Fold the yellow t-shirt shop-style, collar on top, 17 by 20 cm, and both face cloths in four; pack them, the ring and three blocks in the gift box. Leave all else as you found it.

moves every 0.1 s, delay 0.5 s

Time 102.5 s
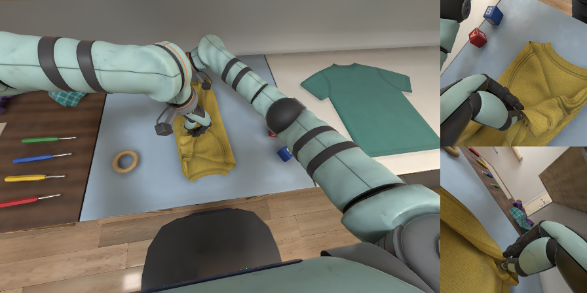C565 R457603351461592510409463482000t513531605i518542605m503539605e544572299 L484593298462592495411462477000t511463602i517455605m503454604e409534281 E491549

R501499499 L508510500500500503500
R501499499 L507509500500499503500
R501499498 L506508499500500503500
R502499498 L505507499500500503500
L504505499
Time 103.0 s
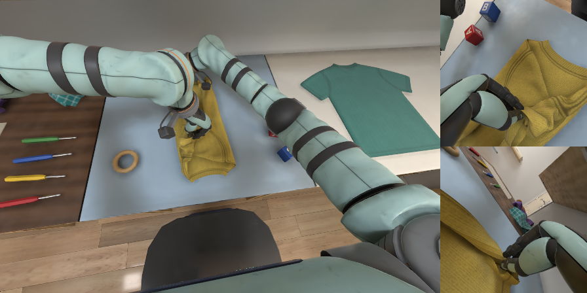C565 R457603351461592510409463483000t513531605i518542605m503539605e544573299 L485597298459591494412458477000t511463602i517455605m503454604e412535283 E491549

L503503499500500501500
hold
L501500499
hold
hold
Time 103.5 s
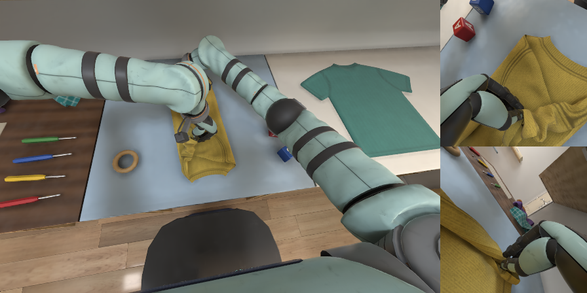C565 R457604351461592510409463483000t513531605i518542605m503539605e544573299 L488602298454589493415454476000t511463602i517455605m503454604e417537285 E491549

L500498499
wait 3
Rt503527487i497483491m501493496 Lt505482491i499513493m501506497
Rt502512495i499496498m500504499 Lt503498498i500500499m500496500
Rt500494499i500512500m500519502 Lt503517502i501485501m500488501
Rt500487500i500517501m500520501 Lt503524502i502481501m500484501
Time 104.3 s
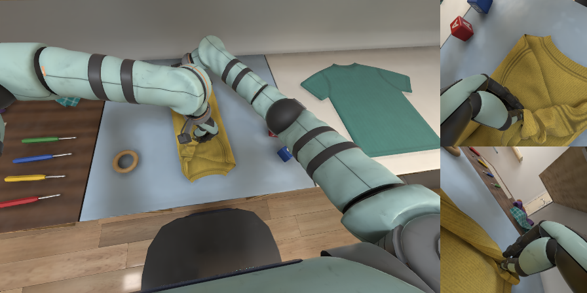C565 R457604351461592510409463483000t513531605i518542605m503539605e544573299 L488603298454588493415453477000t511463602i517455605m503454604e418537285 E491549

Rt500484500i499517500m501518500 Lt502525502i502480500m500486500
Rt500489500i499512499m500508499 Lt500514501i501489500m500490500
Rt500496500i499504499m500503499 Lt500505500i500496500
hold
hold
hold
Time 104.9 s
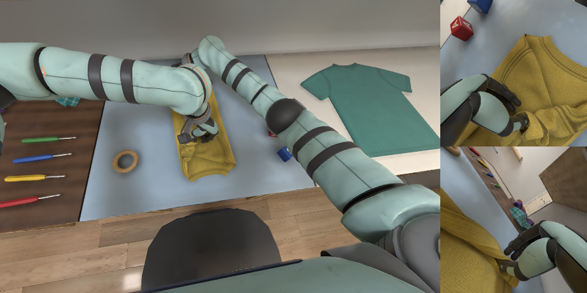C565 R457604351461592510409463483022t513522605i518556606m503558606e544573299 L488603298454588493415453477030t513482604i517438605m503440605e418537285 E491549

L500498499
hold
hold
R501497498 L501497499
hold
hold
L500498499
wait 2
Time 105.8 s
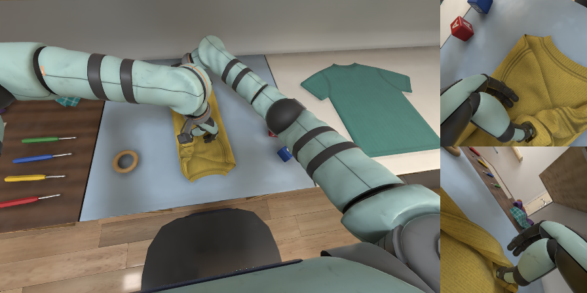C565 R457604351461592510409463483030t513518604i517560605m503561605e544573299 L488602298454588493415453477040t513487604i517434605m503435605e418537285 E491549

hold
R502497499 L500497498501500499500
R503496499 L499495498501501497500
R503496498 L497493498500501494500
R503496498 L496492497501501492500
R503495499 L496492496501501491500
R502494499 L495492496501502491500
R501494498500501498500 L494493496500502491500
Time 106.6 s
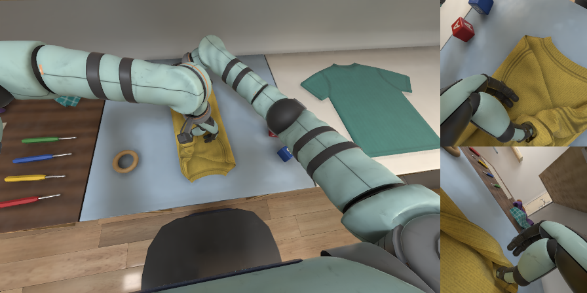C565 R458603351461592510409463483030t513518605i517560605m503561605e544573299 L488601298455589494414455476040t513487604i517434605m503435605e417537285 E491549

R500494498501502495500 L494493496500502490500
R499493498501502494500 L494493495501502490500
R499493498500502494500 L494493494501502490500
R498493498500502494500 L493494494501502491500
R498494498501502494500 L493495494501502491500
